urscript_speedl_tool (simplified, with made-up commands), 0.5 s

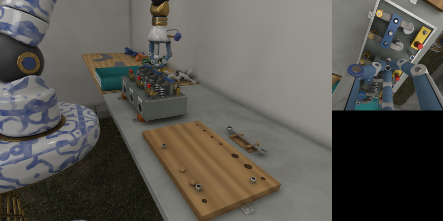R -23 174 838, 1 100 0, -94 0 -34, 8, tips 0 -12 146, 11 6 146, -10 5 146. Base. Camera 354, 2 41 91, 100 -4 0

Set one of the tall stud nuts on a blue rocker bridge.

speedl(in_tool([-0.109, -0.030, 0.021, 0.00, 0.00, -0.45]), a=5)
rq_move(255)
set_thumb([0.000, 0.000, 0.000])
set_index([0.000, 0.000, 0.000])
set_middle([0.000, 0.000, 0.000])
set_base([0.000, 0.000, 0.000])
